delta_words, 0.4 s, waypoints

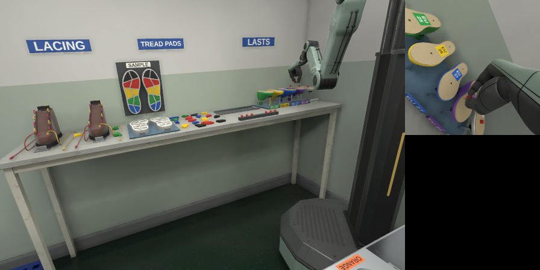R 687 119 1530, 30 93 22, -50 -4 86, 0, tips 19 43 149, 22 69 151, 8 53 82, -13 50 73. Base. Camera 1111, -2 31 95, 100 7 0

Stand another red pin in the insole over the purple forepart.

R right 36 down 13 away 34 tipaway 1t500505499i500495498m500500500r500500500 B500500500
